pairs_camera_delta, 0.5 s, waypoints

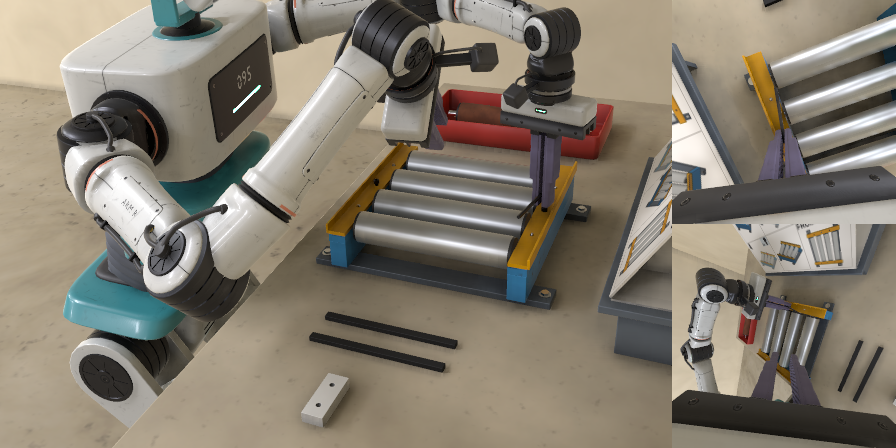R 125 -119 1071, 28 25 93, -17 96 -21, 22. L 318 -42 1299, 8 86 51, -80 -25 55, 4. Base. Camera 755, -8 -86 -51

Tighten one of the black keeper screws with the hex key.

R: position x=+0 y=+1 z=+1 rotation rx=+0.4 ry=+0.0 rz=+0.2 | L: position x=-2 y=-5 z=-2 rotation rx=+1.2 ry=+14.4 rz=+8.4 grip=-4 | base forward=+0 left=+0 turn_left=+0.0
